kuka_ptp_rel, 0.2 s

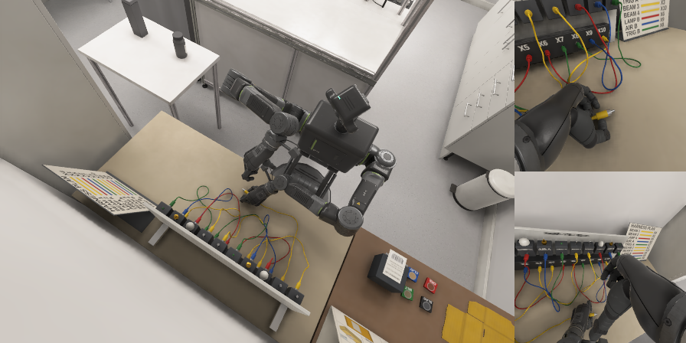R joints 152 43 -98 108 -86 96 -79, 472 -178 322, 16 23 -96, 82 -58 0, 67, tips 0 -27 114, 17 67 108, 6 43 74, -10 41 66, -21 39 59. L joints 101 -1 -102 100 -138 56 -59, 432 -233 -3, -11 -52 -85, -98 19 0, 12, tips 17 -27 106, 17 -66 108, 6 -43 74, -10 -40 66, -21 -39 59. Torso joints 173. Base. Camera 815 -55 1105, -42 -16 -89, -52 85 9

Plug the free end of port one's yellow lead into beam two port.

R: GRIP(66.4)
L: PTP_REL {A1 -0.02, A2 0.03, A3 -0.04, A4 -0.05, A5 -0.01, A6 -0.07, A7 -0.02}
L: GRIP(12.4)
